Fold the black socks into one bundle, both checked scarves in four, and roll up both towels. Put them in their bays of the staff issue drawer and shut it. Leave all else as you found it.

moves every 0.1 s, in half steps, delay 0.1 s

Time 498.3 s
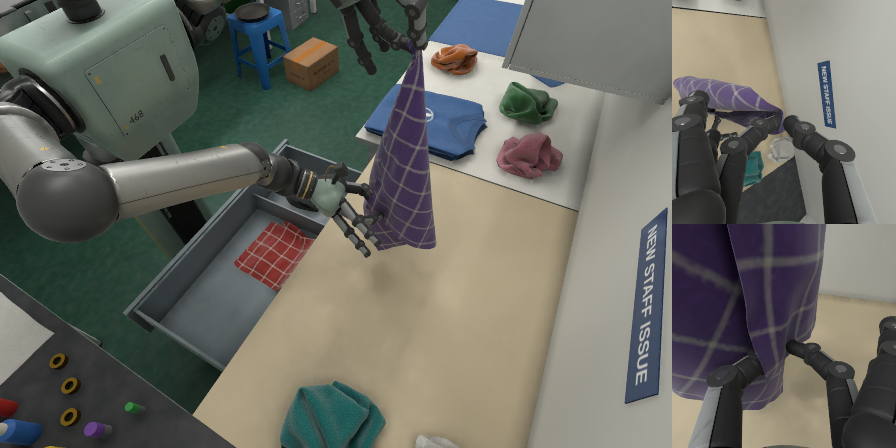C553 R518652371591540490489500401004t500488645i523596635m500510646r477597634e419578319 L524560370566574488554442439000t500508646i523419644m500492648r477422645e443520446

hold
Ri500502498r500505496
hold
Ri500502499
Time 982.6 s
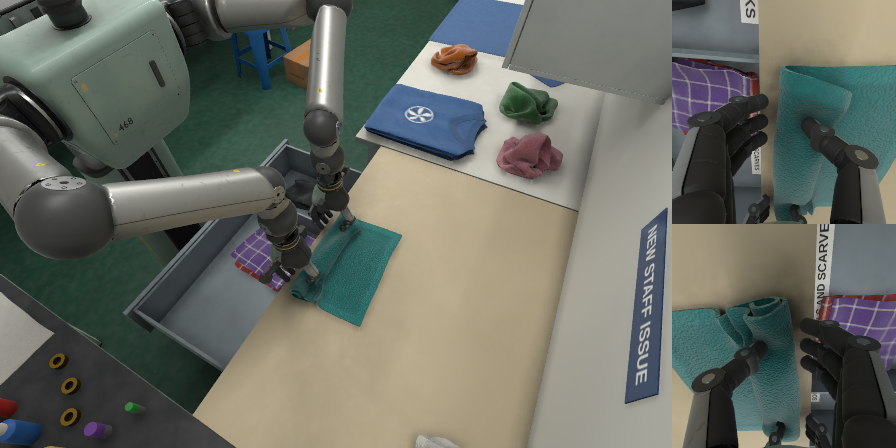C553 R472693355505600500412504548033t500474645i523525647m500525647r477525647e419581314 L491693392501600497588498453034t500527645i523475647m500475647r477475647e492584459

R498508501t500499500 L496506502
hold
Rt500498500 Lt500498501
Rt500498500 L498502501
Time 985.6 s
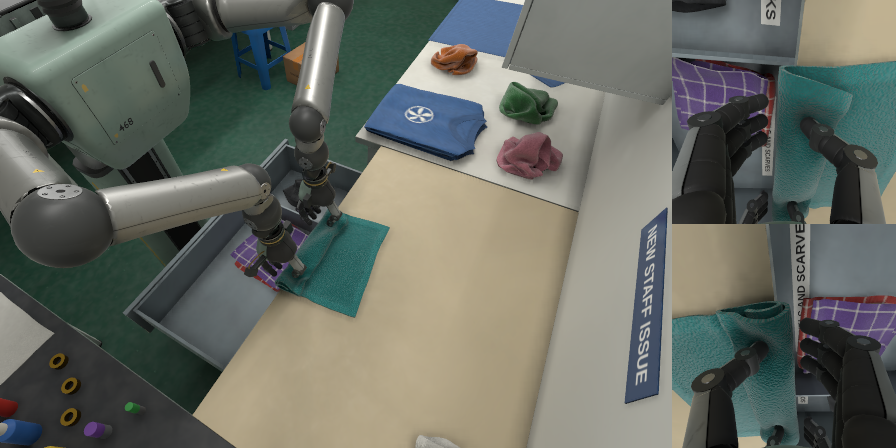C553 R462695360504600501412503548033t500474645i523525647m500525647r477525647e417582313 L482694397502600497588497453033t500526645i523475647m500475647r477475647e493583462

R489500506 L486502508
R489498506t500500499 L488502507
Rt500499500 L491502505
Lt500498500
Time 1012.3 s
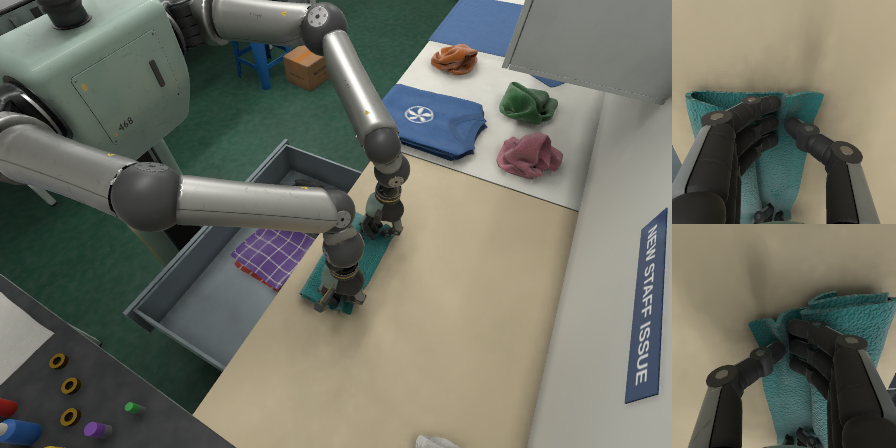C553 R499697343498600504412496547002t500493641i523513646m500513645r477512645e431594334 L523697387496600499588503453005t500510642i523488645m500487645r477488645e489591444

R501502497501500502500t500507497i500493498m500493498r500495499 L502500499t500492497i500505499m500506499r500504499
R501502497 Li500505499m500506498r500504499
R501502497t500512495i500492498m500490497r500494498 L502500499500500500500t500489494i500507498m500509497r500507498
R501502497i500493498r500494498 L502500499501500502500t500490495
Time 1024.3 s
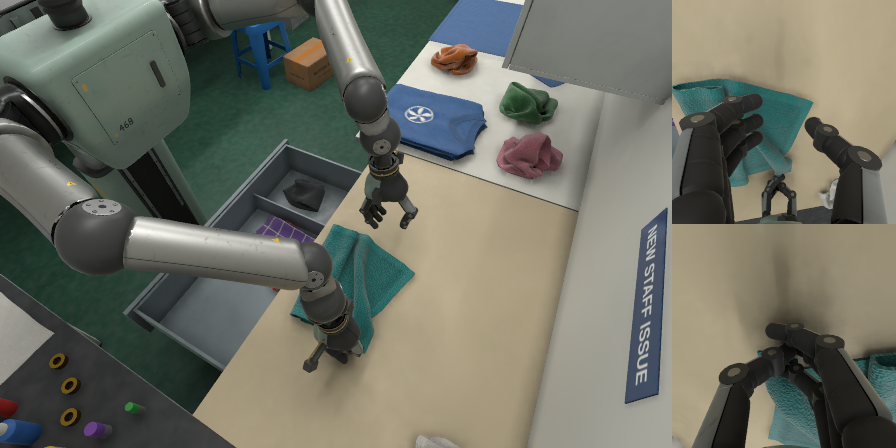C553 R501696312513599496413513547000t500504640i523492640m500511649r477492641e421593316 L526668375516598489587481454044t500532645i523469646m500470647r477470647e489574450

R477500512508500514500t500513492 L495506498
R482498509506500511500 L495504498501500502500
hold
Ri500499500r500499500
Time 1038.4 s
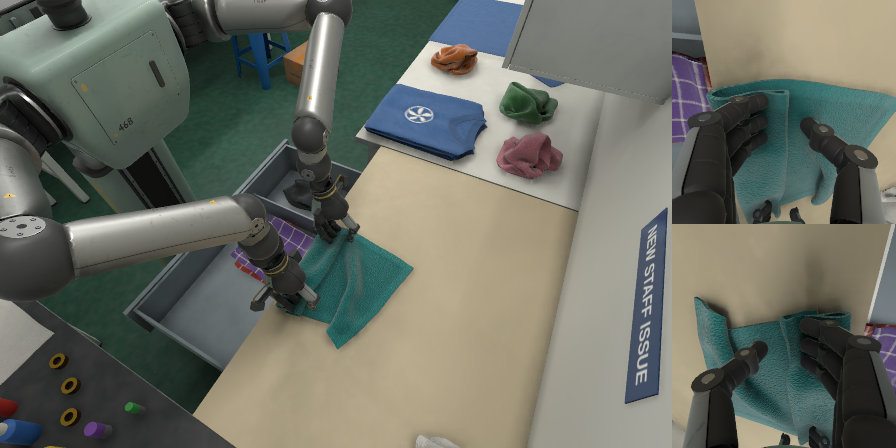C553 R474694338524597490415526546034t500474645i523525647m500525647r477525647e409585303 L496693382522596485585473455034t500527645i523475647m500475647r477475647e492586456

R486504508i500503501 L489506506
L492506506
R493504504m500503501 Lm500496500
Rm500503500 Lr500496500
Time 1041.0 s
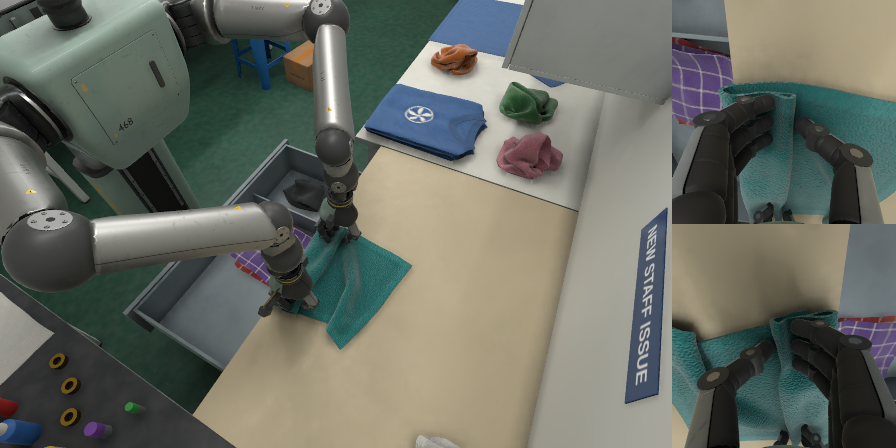C553 R471696340498600505412496547016t500480645i523515645m500514646r477514646e414588308 L495696383494600500588506453022t500521644i523482645m500481646r477482646e491589449

Rt500502500i500499501m500500501r500500501 Lt500497499i500499501m500500501r500501500
R494504501501500502500t500500501i500502501m500502501r500502501 Lt500496499i500499501
Rt500504499i500501500m500500501r500501500 Lr500501500
Rt500504499i500500501r500500501 Li500499501m500500501
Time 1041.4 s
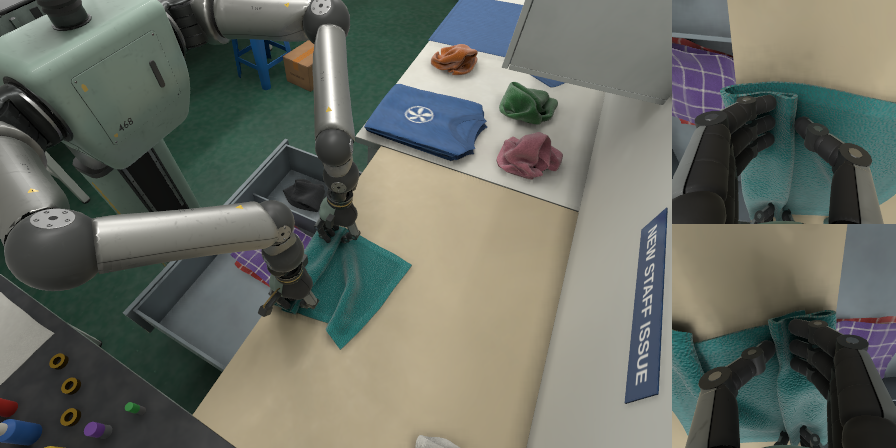C553 R471696340496600505412495547013t500482645i523514646m500513646r477513646e414588308 L494696384493600501588507453019t500520644i523483645m500483646r477483646e491589449

Ri500500501r500500501 Lt500498500i500499501
hold
Rm500499500 Li500499501r500501501
R498504501t500502499i500499500r500500501 Lt500498500i500500501m500500499
Rt500506498i500498499m500498499r500498499 Lt500493498i500502500m500503499r500504500
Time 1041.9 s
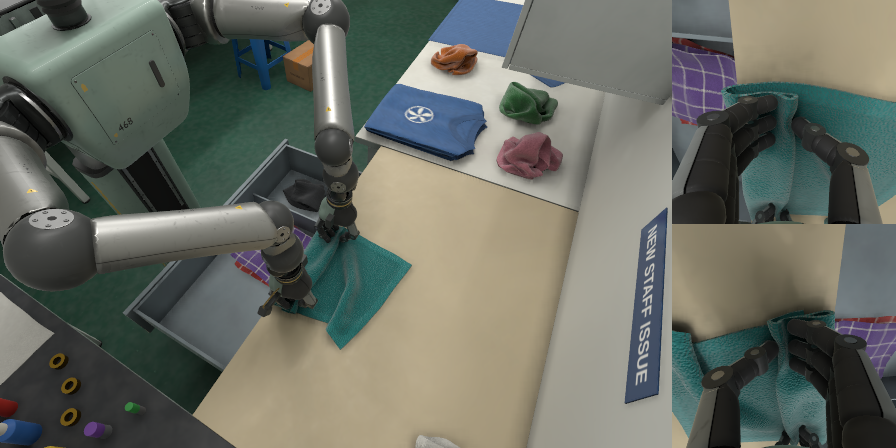C553 R471696340496600505412494547009t500485644i523513646m500512646r477512646e414588308 L494696384493600501588507453015t500517644i523485645m500485646r477485646e491589449

Rt500510496i500495498m500495498r500496498 L496504502501500502500t500488495i500505498m500506498r500507498
R496504500t500513495i500494498m500493498r500494498 Lt500484493i500508498m500508498r500509497
R497504499501500502500i500494498 L497502504i500507498m500508498r500508497
R498502501t500511495i500495498m500493498r500495498 L497502504501500502500t500490496i500507499m500508498r500507498
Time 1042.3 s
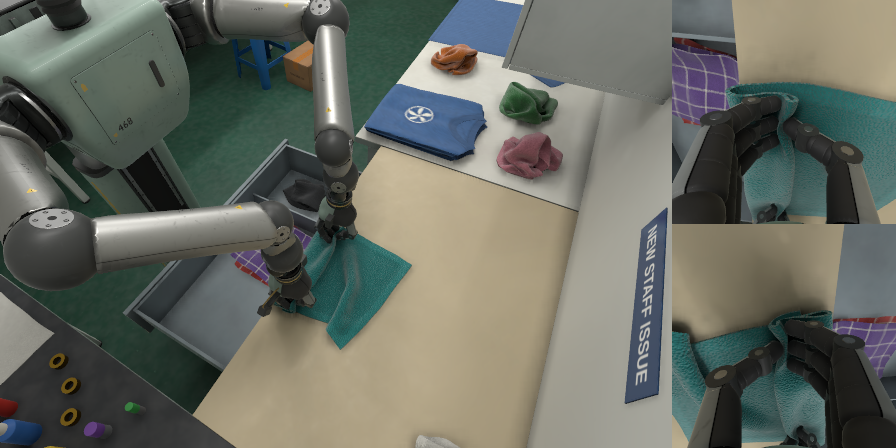C553 R470696340496600506412494547002t500491642i523509644m500511645r477508644e414588308 L493696384492600501588508453003t500507640i523489644m500487645r477491644e491589448

Rt500511495i500495499m500492498r500495499 Lt500490496m500509498r500506499
R496502500501500502500 L496502502501500502500t500489495i500505499m500510497r500505499
Rt500511495i500496499m500491498r500496499 L496502502501500502500t500488495i500505499r500505499e498496492
Rt500513494i500495498m500490497r500496498 L496502502501500502500t500488494i500505498m500511497r500505498
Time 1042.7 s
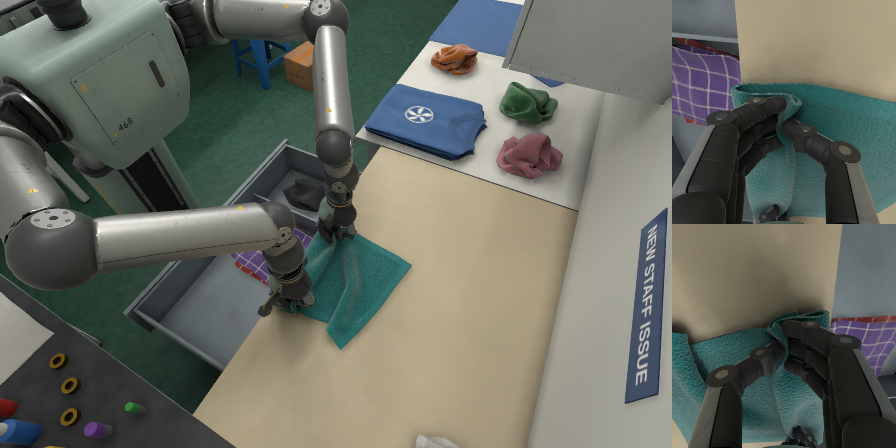C553 R470696340495600506412492547002t500491642i523507644m500511645r477506644e414588308 L493696384491600502588509453002t500507641i523493644m500487645r477495644e490589448

R496504502501500502500t500512494 L496502502502502504500
Ri500496499m500491497r500496499 Lt500489495i500504499r500504499
Rt500511495i500497500 L496502502t500490495i500503499r500503499
Rm500491498r500497500 Lt500491496i500502500m500510497r500502500
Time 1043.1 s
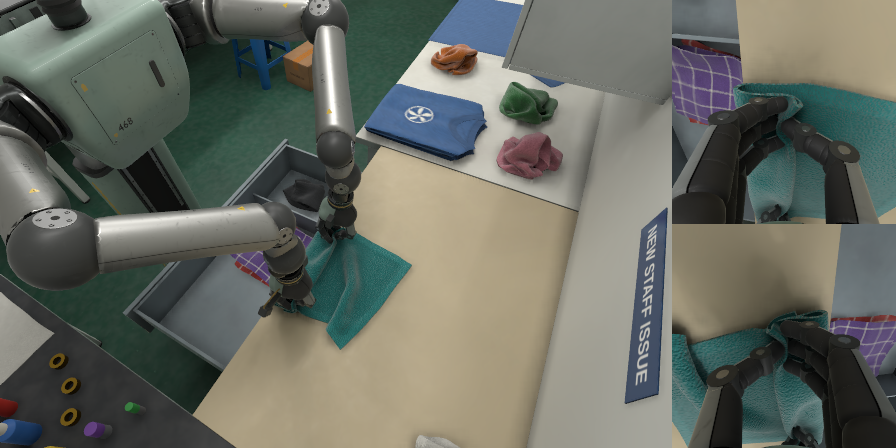C553 R470696340494600507412491547002t500491642i523506644m500511645r477505644e414588308 L493696384489599503587511452001t500506641i523495644m500487646r477496644e490588447

Rt500510495i500498499
hold
Rt500517491i500494497m500488496r500494497 Lt500485493i500505498m500513496r500505498
Rt500518490m500487495r500493497 Lt500484491m500514495
Li500506497r500506497
Li500506498m500515495
Rt500518490i500495498
Lt500484491r500505498
hold
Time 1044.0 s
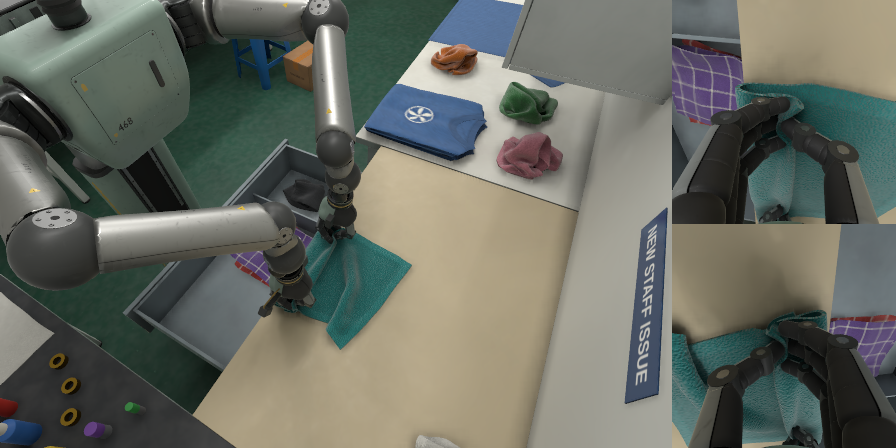C553 R470696341494600507412491547001t500492643i523503643m500511646r477502643e414588308 L493696384489599503587511452001t500506642i523497644m500488646r477498643e490588447

R497496499 L498496501499500498500
R498484501496500497500 L498484501497498495500
R497472504494500494500 L498472501495498491500
R499464503496500493500 L500464500495500491500
R501462502498500492500m500486495 L502462499495500491500t500484491i500504498
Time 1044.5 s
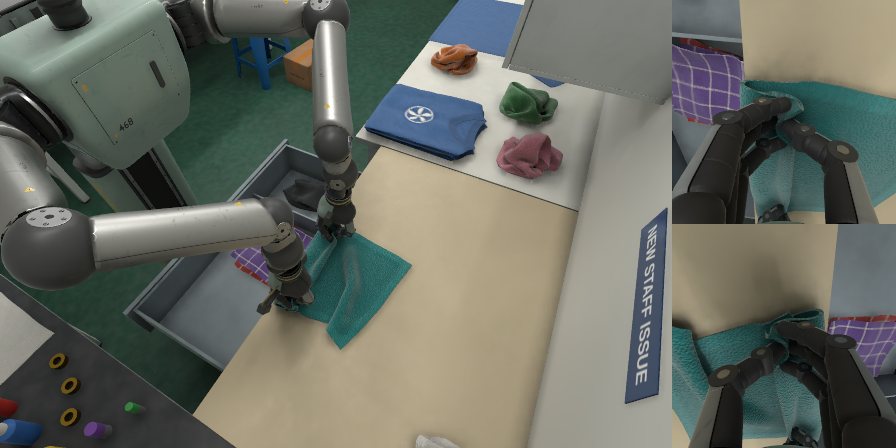C553 R470693341496600505412494547001t500492643i523502643m500511646r477501643e413586307 L493693384492600501588507453001t500506642i523498643m500487647r477499643e491586449

R498464501496500493500i500497499e491474496 L502464499495500491500m500516494r500504498
R500464500496502493500 L502464499495500491500
R502460499495502491500 L502460499495500491500r500504498
R502460499495500491500 L504460498495500491500
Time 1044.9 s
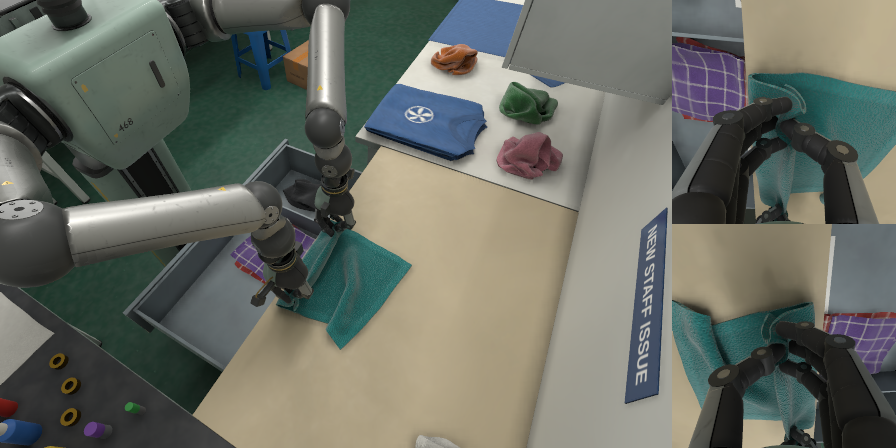C553 R471685341501600503412500547001t500492642i523501643m500511646r477500643e411581306 L494685384499600498588500453001t500506642i523498643m500487647r477499643e491581453

R502462499496500493500 L504462498496500493500
R505460497495500491500 L504462498496500493500
R505460497495500491500 L507460496495500491500
R505460497496500493500 L508460498495500491500
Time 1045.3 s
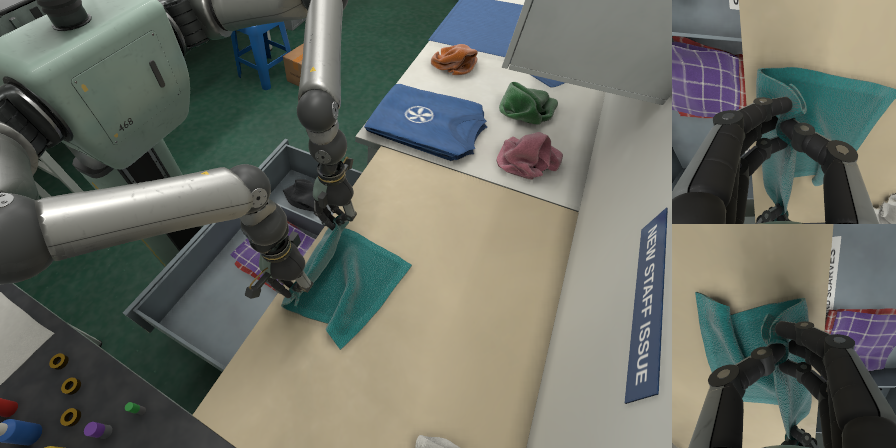C553 R472677340508600499412507547001t500492642i523501643m500511646r477500643e408576304 L495676383505600494588493453001t500506642i523499643m500487647r477499643e490576456

R507460496495500491500 L507458496495500491500
R509460495495500491500 L505460497496498493500
R507460496496500493500 L507462496496498493500
R509460495495500491500 L509462495495500491500
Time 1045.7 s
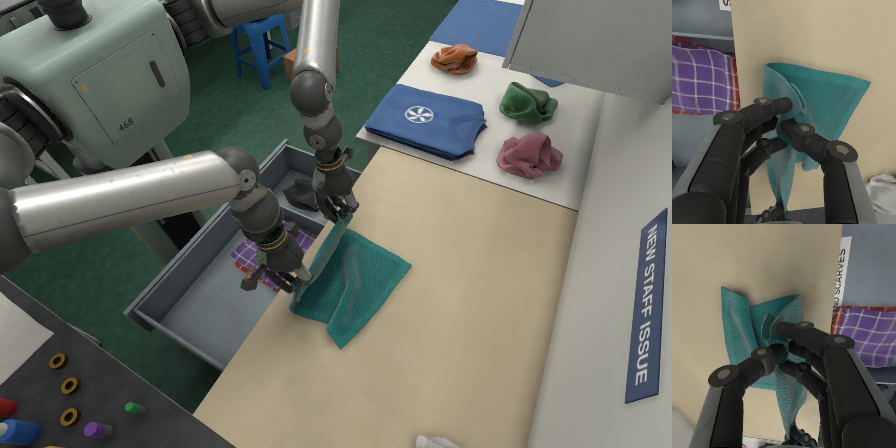C553 R474668339514599496413514547001t500492642i523501643m500511646r477500643e405571304 L497668382511599491587486453001t500506642i523499643m500487647r477499643e490571458

R509462495495500491500e494476506 L510462497497500490500e493474504
R509462495496502493500 L508462498497500490500
R509460495495502491500 L507462496495500491500
R509462495494500492500 L510464497495500491500
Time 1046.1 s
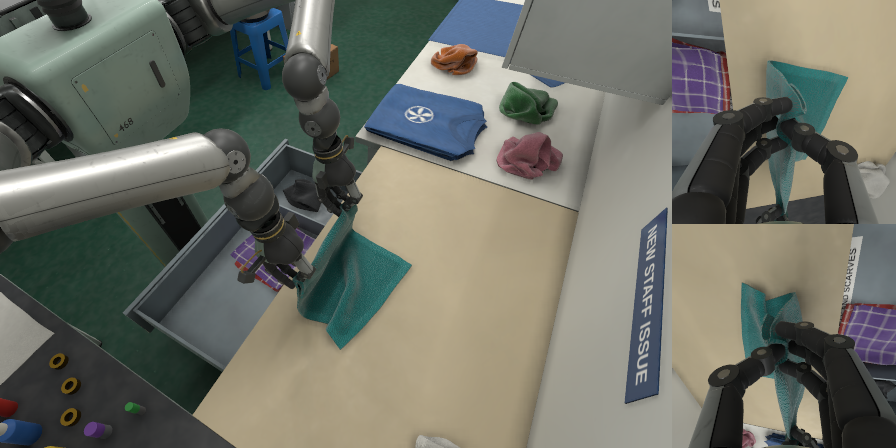C553 R476660338520598493414521547001t500492642i523501643m500511646r477500643e403566304 L499660381518598488586479454001t500506642i523499643m500487647r477499643e488566459

R512462496494500492500 L512462496495500491500
R512464498495500491500 L512464498496500493500
R512464498495500491500 L514464497496500493500
R512464496496500493500 L514464497495500491500
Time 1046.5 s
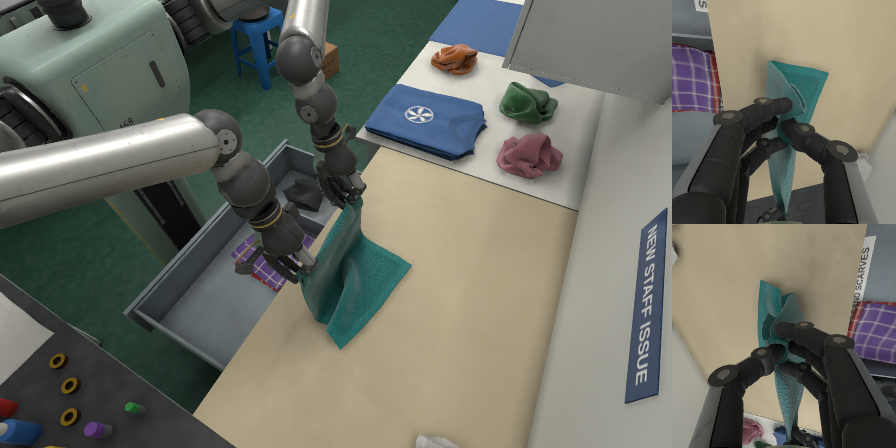C553 R479652337526596489416528546001t500492642i523501643m500511646r477500643e401562305 L502652380523596485585472455001t500506642i523499643m500487647r477500643e487562461

R514464497496500493500 L514464497495498491500
R516464496495500491500 L515464499495498491500
R516464496495500491500 L517464498495500491500
R516464496495500491500 L516466496495500491500
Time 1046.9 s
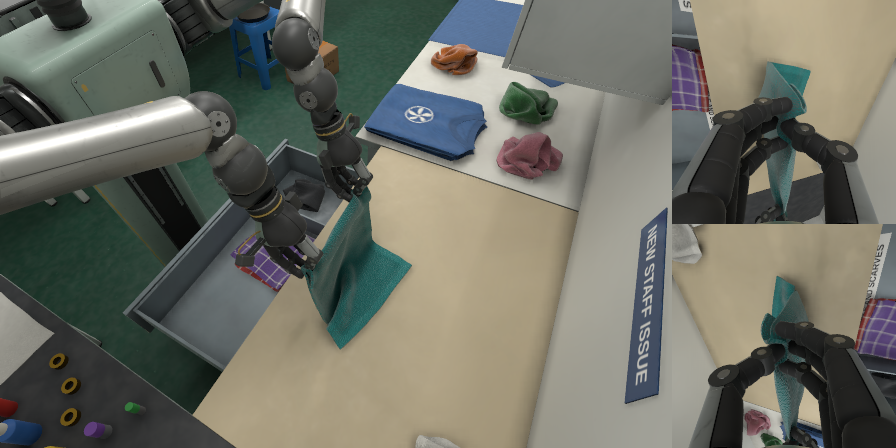C553 R483645335531594486417534545001t500492642i523501643m500511646r477500643e400559306 L506644379529594482583466457001t500506642i523499643m500487647r477500643e486559463

R516464496495502491500 L518464495495500491500r500504498
R516466496495502491500 L518466495495500491500
R518466495495500491500 L516466496495500491500e492484502
R517466493495500491500 L517466493495500491500
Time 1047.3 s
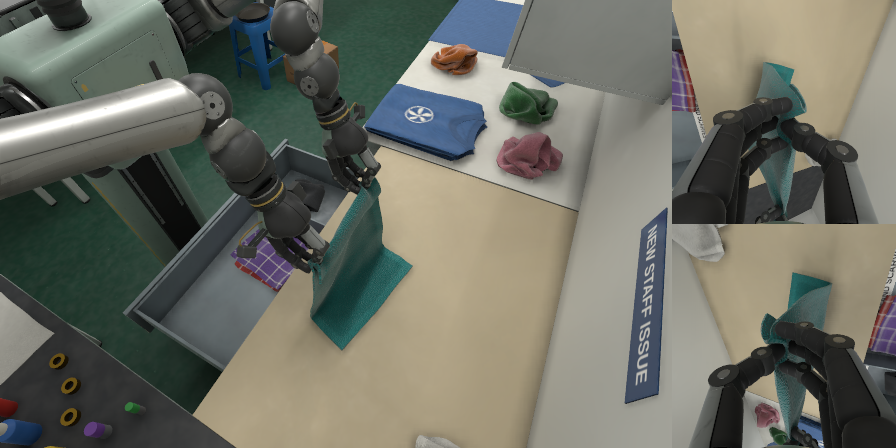C553 R487637334537591483420541544001t500492642i523501643m500511646r477500643e400556307 L510637377535591479581459458001t500506642i523499643m500487647r477500643e485556465

R516468492495500491500e498484508 L517468493496500493500
R516468492495500491500 L517468493495500491500
R516466492495500491500 L516466492495500491500
R518466491495500491500 L518466491495500491500
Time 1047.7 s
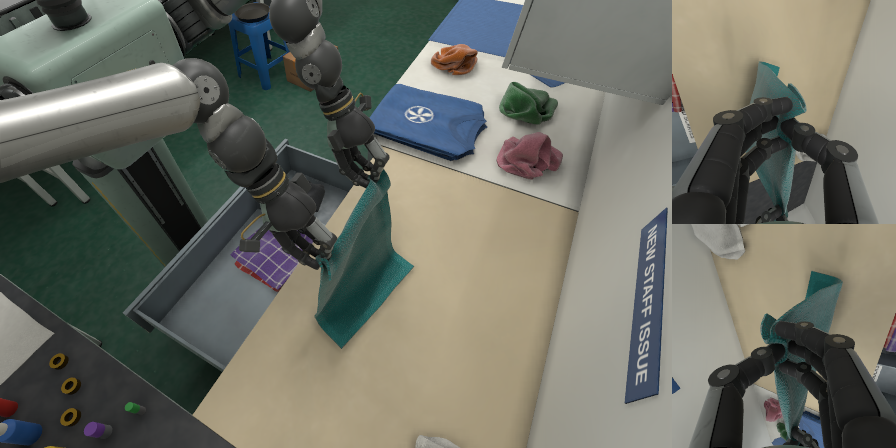C553 R491630332543588480423547543001t500492642i523501643m500511646r477500643e399553308 L514630375540588476578453459001t500506642i523499643m500487647r477500643e483553465

R518466491495500491500 L519466490495498491500
R519464490495502491500 L519464490495498491500
R518464488495502491500 L519464490495500491500
R520462487495500491500 L522462490494500489500
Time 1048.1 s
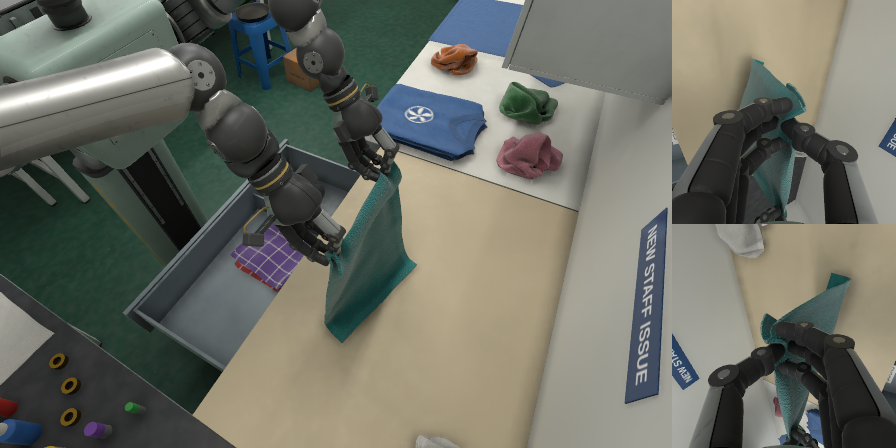C553 R496623330548585477426553541001t500492642i523501643m500511646r477500643e398551309 L519623373546585473575447461001t500506642i523499643m500487647r477500643e482551465

R521464489495500491500 L522464490494500489500
R521464489495500491500 L521464489495500491500
R520466487494500489500 L523466488495500491500
R522470486494500489500t500518490 L523470488495500491500
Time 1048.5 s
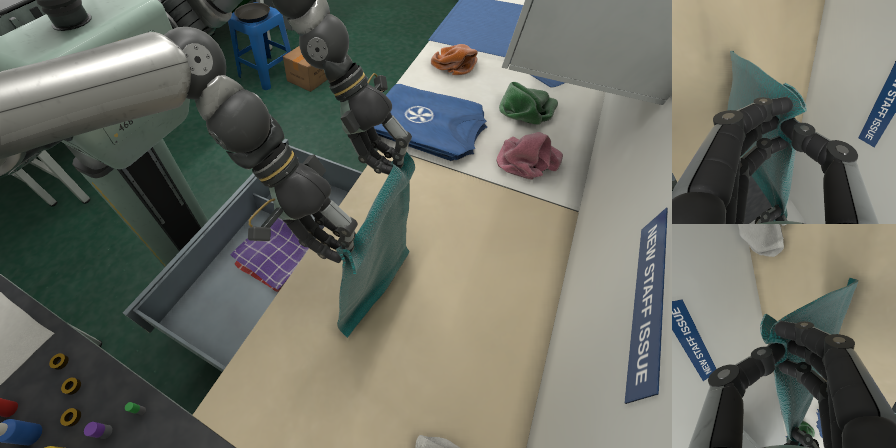C553 R501615327553580474430559540001t500492642i523501643m500511646r477500643e398549311 L524615370552580470571441463001t500506642i523499643m500487647r477500643e481549465

R522472486495502491500 L523472488495500491500
R523476488495502491500 L523476488495500491500
R525480487495500491500i500497499 L526478489494498489500e497496490
R525484487495500491500m500485495 L525484487494500489500e497498490
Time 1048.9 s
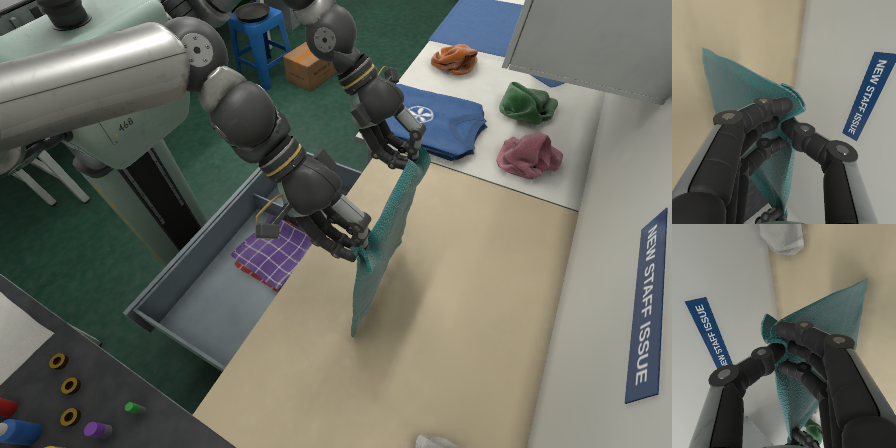C553 R507609324559576471434565538001t500492643i523501643m500511646r477500643e399548312 L530609367556576468568435465001t500506642i523499643m500488647r477500643e480548464

R524488485495500491500 L525488487495500491500
R522494486495500491500r500497499 L525494487495500491500
R524498485496500493500 L525498487496500493500
R526498486497500495500 L526500486497500495500
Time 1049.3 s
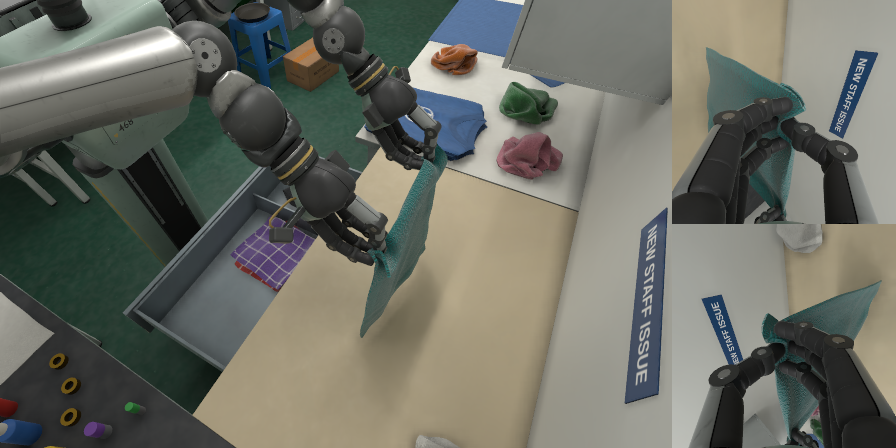C553 R513607321563571469438570535001t500492643i523500643m500511646r477500643e400549312 L536607364561571465563429468001t500506642i523499643m500488647r477500643e480548462

R526498486497500495500e517504511 L527498488497500495500
R526498486497502495500 L527498488497500495500
R526498484497502495500 L529498487497500495500
R527500483497500495500 L528498485497498495500
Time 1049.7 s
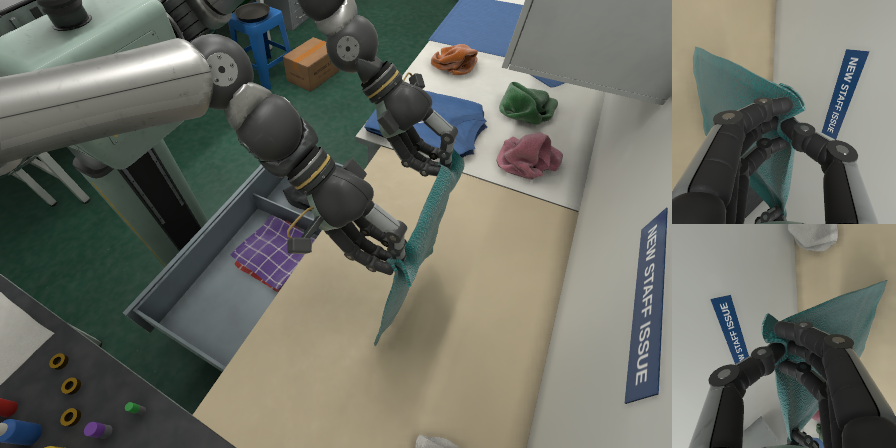C553 R520607317566568467441573534001t500492643i523500643m500511646r477500643e403550314 L543607360564568464560427469001t500506642i523499643m500488647r477500643e481550459

R529500482497500495500 L528498485497500495500
R529498482497500495500 L528500485497500495500
R527498483497500495500 L531498486494500494500
R530498484497500495500 L531498486
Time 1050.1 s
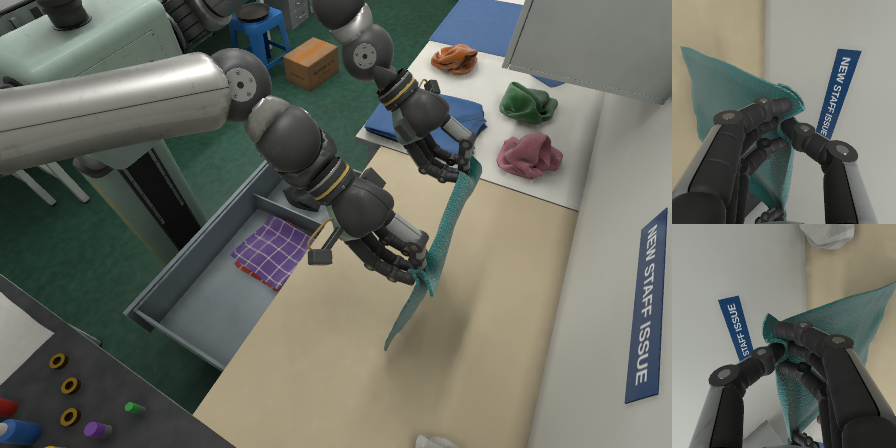C553 R527607314568565466444576533001t500492643i523500643m500511646r477500643e406552315 L549607356566565463558424470001t500506642i523499643m500488647r477500643e481553455

R530500484497500495500 L531498486497500495500
R524500485497500495500 L525500487
L512498493498500496500
hold
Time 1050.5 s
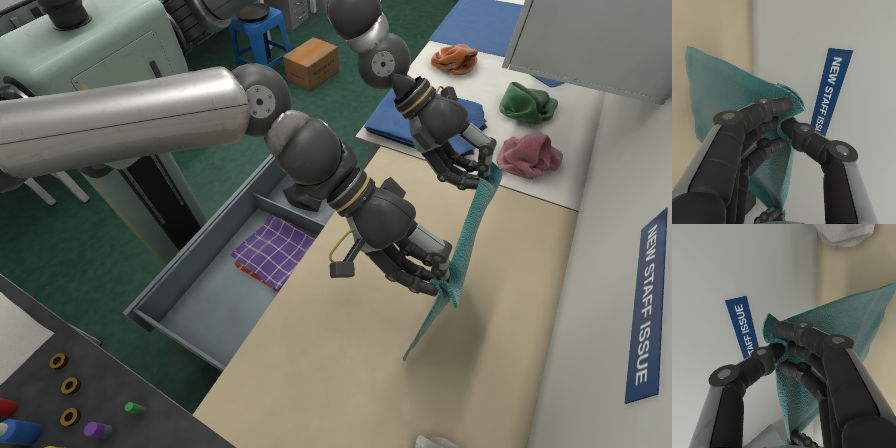C553 R534607310570562465446578531001t500492643i523500643m500511646r477500643e410555317 L556607353568562461555422472001t500506642i523499643m500488647r477500643e482555451

hold
hold
hold
hold
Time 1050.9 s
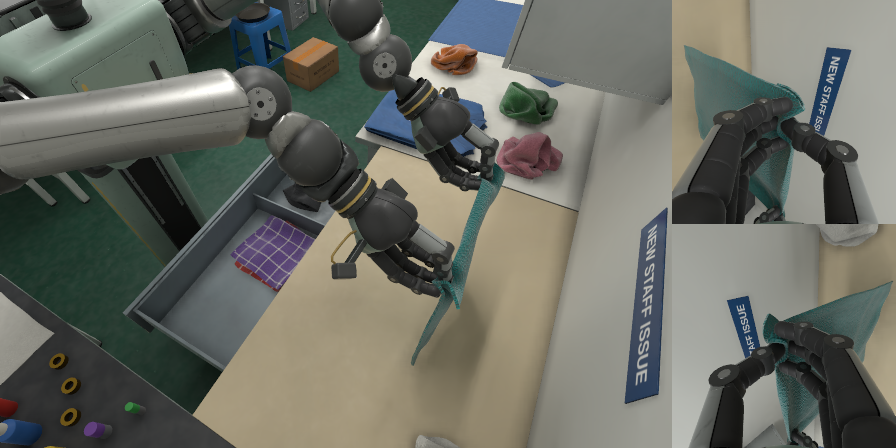C553 R534607310571561465447579531001t500492643i523500643m500511646r477500643e410555317 L557607353569561461555421473001t500506642i523499643m500488647r477500643e482555451

hold
hold
hold
hold
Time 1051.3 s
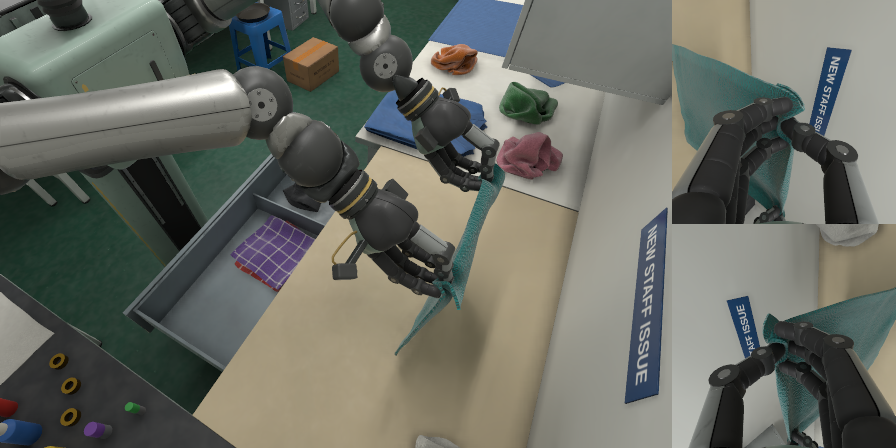C553 R534607310571561465447579531001t500492643i523500643m500511646r477500643e410555317 L557607353569561461555421473001t500506642i523499643m500488647r477500643e482555451

hold
hold
hold
hold
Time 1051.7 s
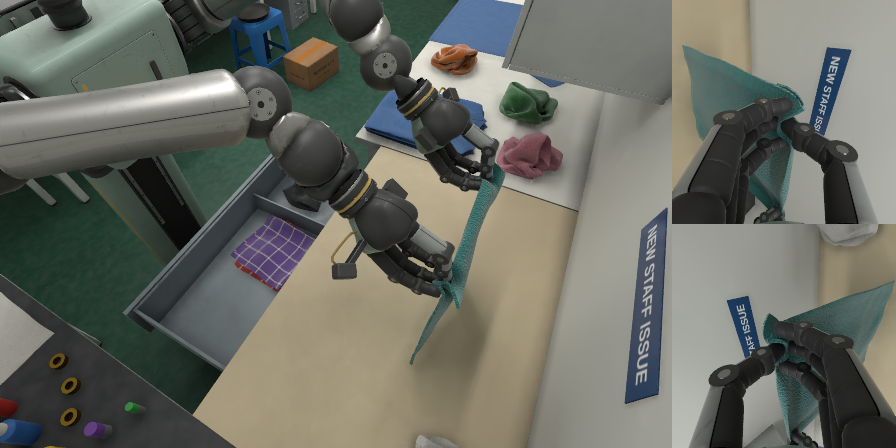C553 R534607310571561465447579531001t500492643i523500643m500511646r477500643e410555317 L557607353569561461555421473001t500506642i523499643m500488647r477500643e482555451

hold
hold
hold
hold
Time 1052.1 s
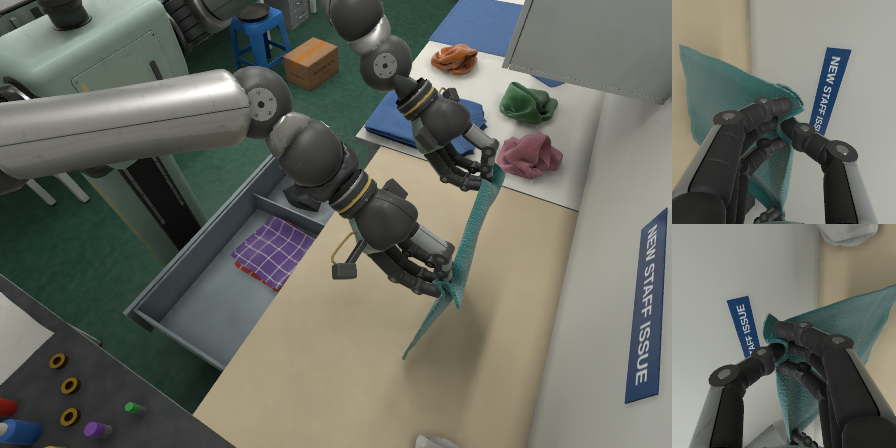C553 R534607310571561465447579531001t500492643i523500643m500511646r477500643e410555317 L557607353569561461555421473001t500506642i523499643m500488647r477500643e482555451

hold
hold
hold
hold
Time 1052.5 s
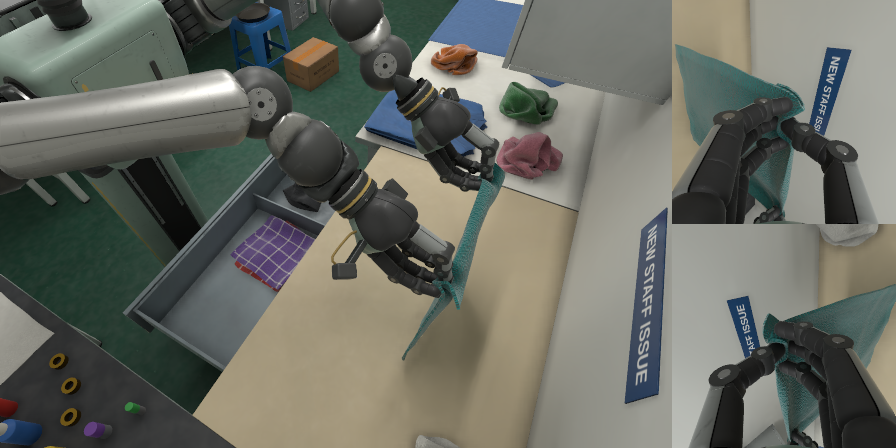C553 R534607310571561465447579531001t500492643i523500643m500511646r477500643e410555317 L557607353569561461555421473001t500506642i523499643m500488647r477500643e482555451

hold
hold
hold
hold
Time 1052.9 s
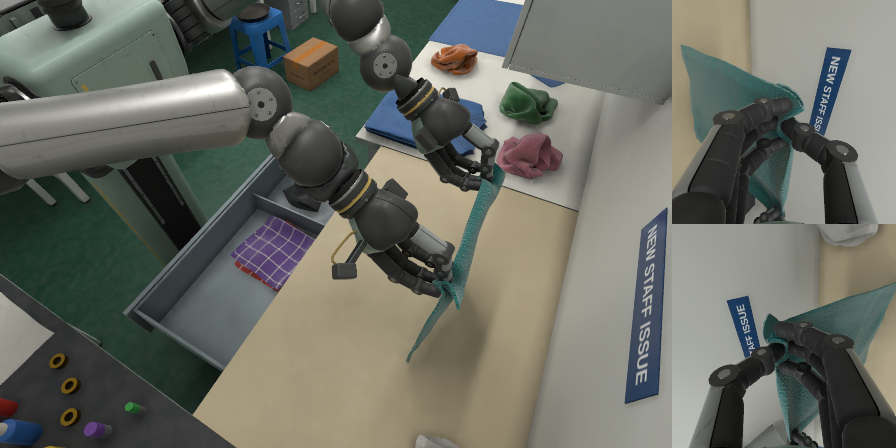C553 R534607310571561465447579531001t500492643i523500643m500511646r477500643e410555317 L557607353569561461555421473001t500506642i523499643m500488647r477500643e482555451

hold
hold
hold
hold
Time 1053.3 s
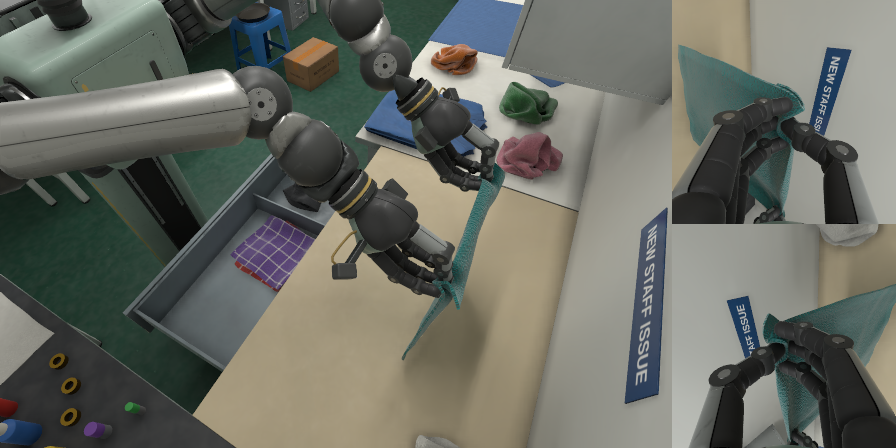C553 R534607310571561465447579531001t500492643i523500643m500511646r477500643e410555317 L557607353569561461555421473001t500506642i523499643m500488647r477500643e482555451

hold
hold
hold
hold
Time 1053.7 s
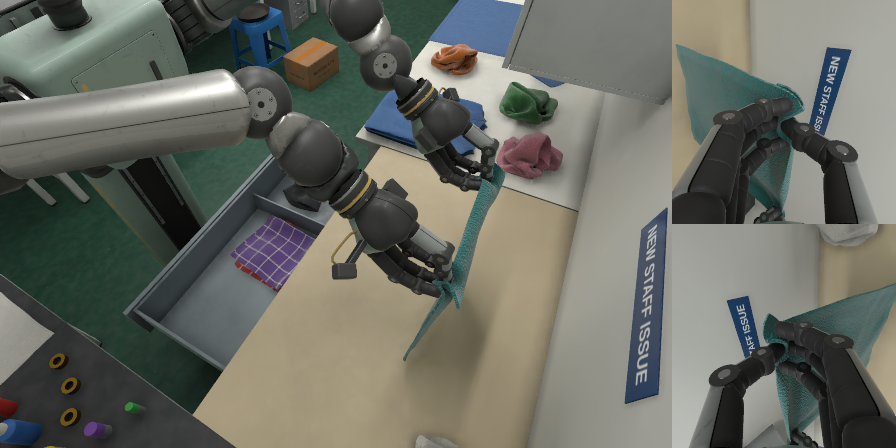C553 R534607310571561465447579531001t500492643i523500643m500511646r477500643e410555317 L557607353569561461555421473001t500506642i523499643m500488647r477500643e482555451

hold
hold
hold
hold
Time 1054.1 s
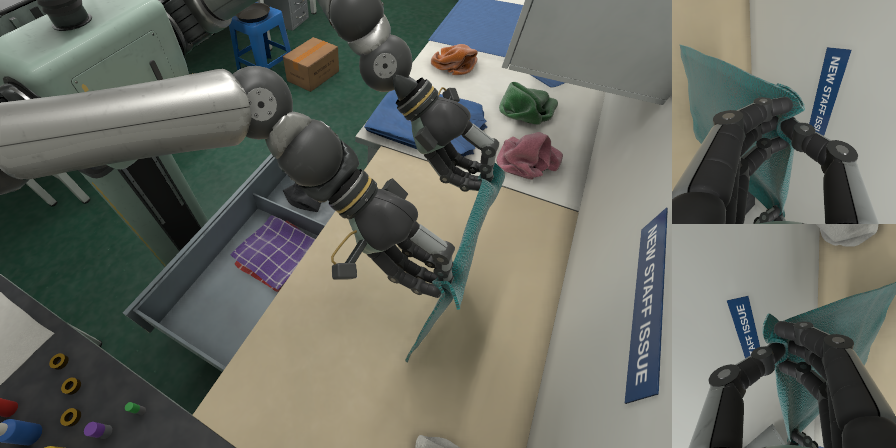C553 R534607310571561465447579531001t500492643i523500643m500511646r477500643e410555317 L557607353569561461555421473001t500506642i523499643m500488647r477500643e482555451

hold
hold
hold
hold
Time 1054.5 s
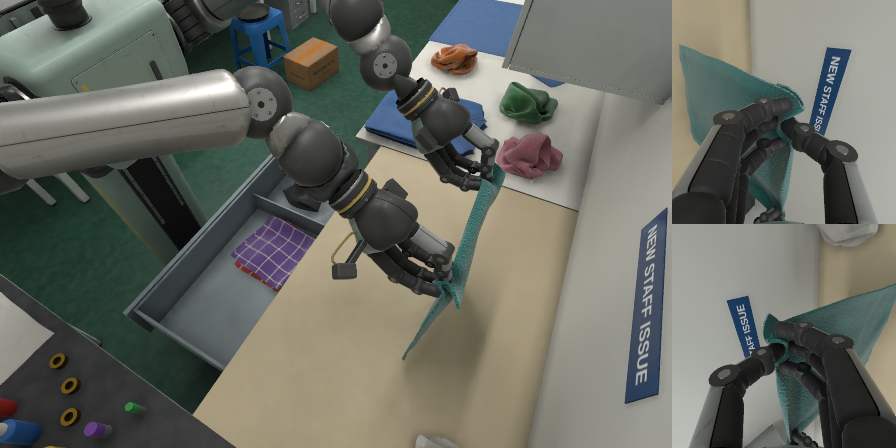C553 R534607310571561465447579531001t500492643i523500643m500511646r477500643e410555317 L557607353569561461555421473001t500506642i523499643m500488647r477500643e482555451

hold
hold
hold
hold
